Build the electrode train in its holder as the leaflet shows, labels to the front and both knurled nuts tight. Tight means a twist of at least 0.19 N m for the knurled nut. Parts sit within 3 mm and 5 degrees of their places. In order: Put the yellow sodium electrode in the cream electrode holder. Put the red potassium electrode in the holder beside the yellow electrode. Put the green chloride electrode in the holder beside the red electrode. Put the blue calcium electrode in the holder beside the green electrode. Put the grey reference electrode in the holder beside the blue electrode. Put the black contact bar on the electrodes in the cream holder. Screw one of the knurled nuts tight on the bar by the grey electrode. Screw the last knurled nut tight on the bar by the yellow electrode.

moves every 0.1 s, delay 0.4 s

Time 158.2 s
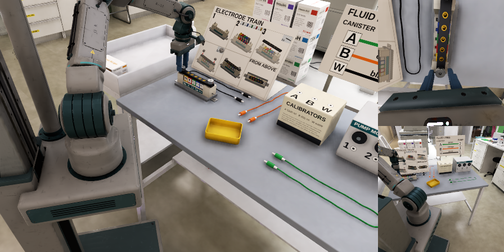C539 R499639523500600500463500407034e436551469

R500500500500444500500
R501500499500443500500
R501499499500443499500e513493492
R500500500500443500500
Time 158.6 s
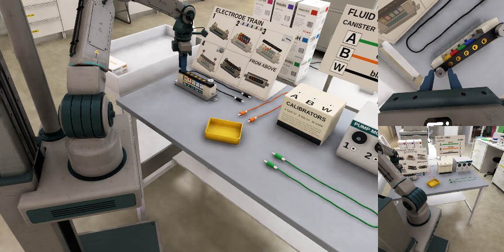C539 R499639523500600500544500410034e442546465

R500500500500443500500
R502499500500444500500e514494492
R500499500500444500500
R499500501500443500500
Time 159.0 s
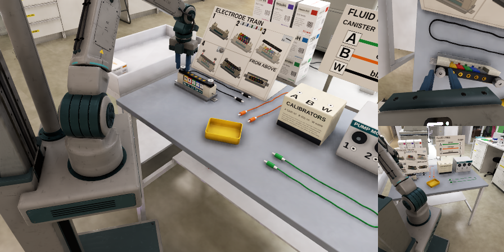C539 R499639523500600500597500474034e449543462

R501500500500443500500e514496493
R501500500500444500500
R500500500500444500500
R500500500501443500500e514498492
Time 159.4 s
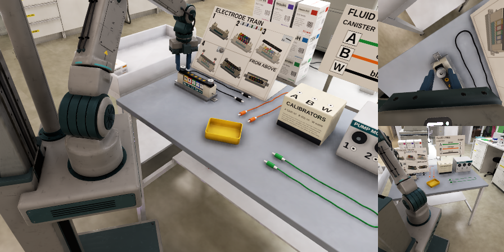C539 R499639523500600500584500555034e456540458

R500499500501443500500
R499499500500447500466
R500500500500467500500
R501500500500488500500
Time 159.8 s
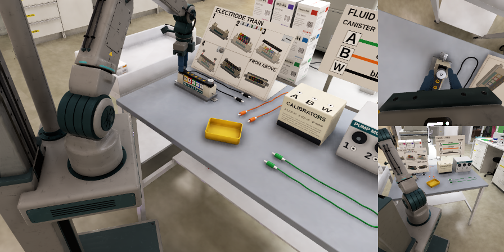C539 R500639523500600500504500600034e462539455

R500500500
hold
hold
R500500500500504500500
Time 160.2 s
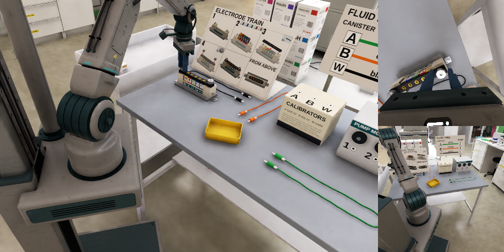C539 R500639523500600500455500589034e466539453

R500501500500525500500
R500501499500547500500e486501507
R500501499500557500500
R500501499500559500500
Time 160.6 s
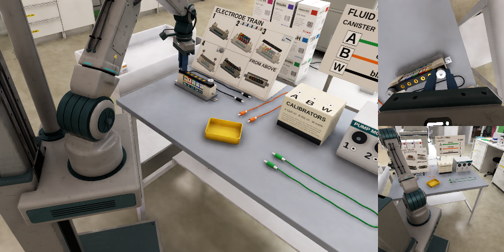C539 R500639523500600500456500590022e466539453

R500501499500560500500e483503509
R500501498500560500500
R500501498500559500500
R499501498500559500500
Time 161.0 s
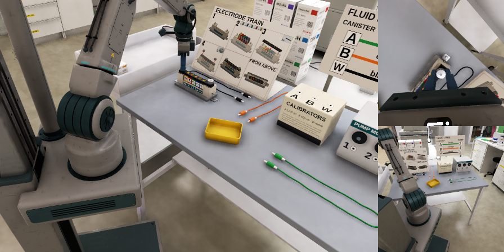C539 R500639523500600500520500598022e460539456

R499501498500560500500e482506510
R499501498500560500500
R499501498500559500500
R498501498500559501500e484509510
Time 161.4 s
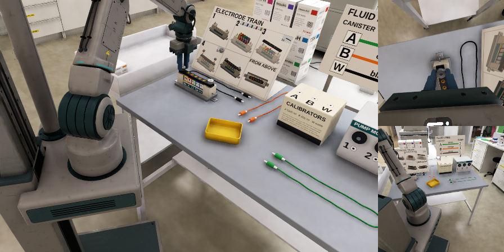C539 R500639523500600500588500547022e453541459

R498501498500560501500
R498501498500560501500
R498501498500559501500
R498501498500559501500e484512511
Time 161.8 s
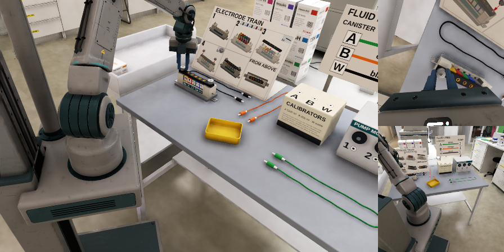C539 R500639523500600500587500451022e446544463

R498501499500559501500
R498501499500559501500
R498501499500560501500e486514510
R498501500500560501500
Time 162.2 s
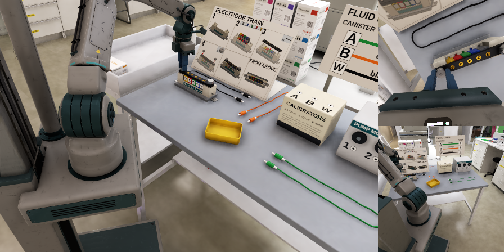C539 R499639523500600500529500404022e439548467

R498501500500559500500
R498501500500557500500e489516509
R498501500500547501500
R498501500500536501500
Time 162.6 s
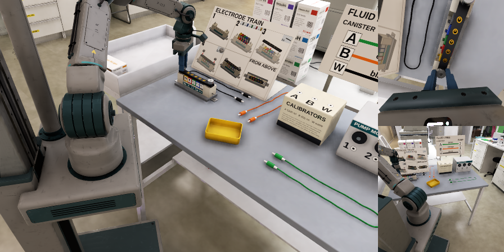C539 R499639523500600500435500424022e434554471

R499501500500531500500
R499501500500529500500e494509505
R499501501500529500500
R499501501500528500500
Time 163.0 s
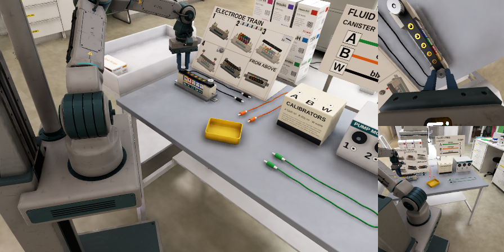C539 R499639523500600500401500483022e430559474

R499501501500518500500
hold
R499501500501503501500
hold
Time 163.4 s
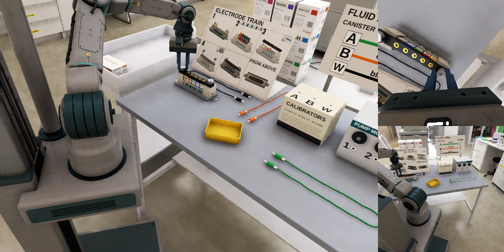C539 R499639523500600499402500520022e428562475

hold
R498501500500501500514
R498501500500501500512
R499500500
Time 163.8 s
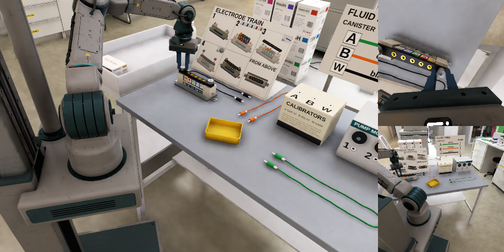C539 R499639523500600500405500530023e428562475

hold
R501498500
R500491500
R499481499500500500526
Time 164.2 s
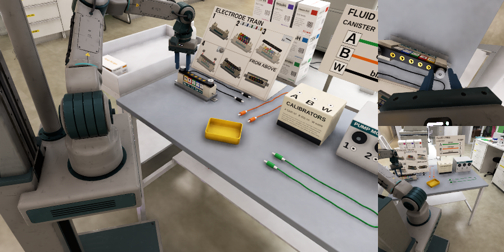C539 R498640523500600500405500531035e428562475

R495465494e494485490
R488454488e487478484
R477456478e477471477
R470465471e470471473
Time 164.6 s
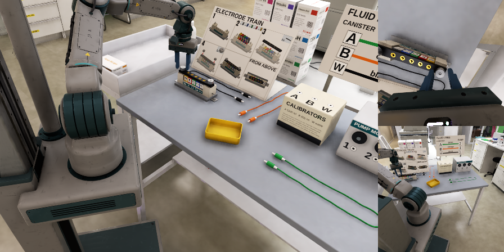C539 R499636523500600500405500531052e428560474

R474477474
R483487483
R492495492
hold
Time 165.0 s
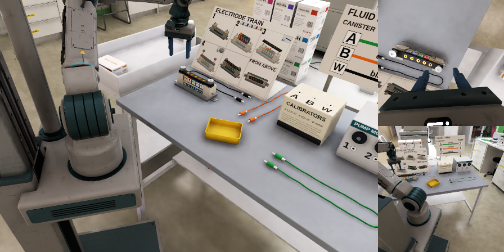C539 R492620516500600500405500531061e419549465

hold
R501500500500500501500
hold
hold
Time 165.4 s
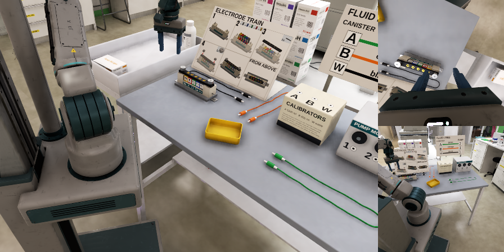C539 R486615510500600500405500531061e414546460

hold
hold
hold
hold
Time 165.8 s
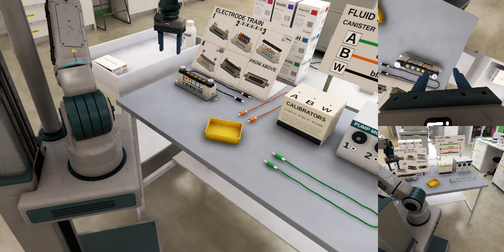C539 R486615510499600500405499531061e415546460

hold
hold
hold
hold
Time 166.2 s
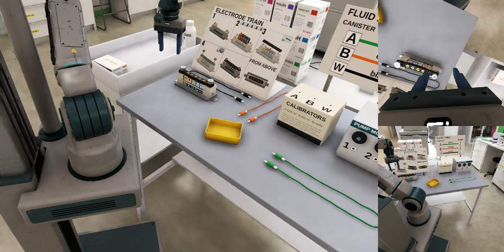C539 R486615510499600500405499531061e415546460

hold
hold
hold
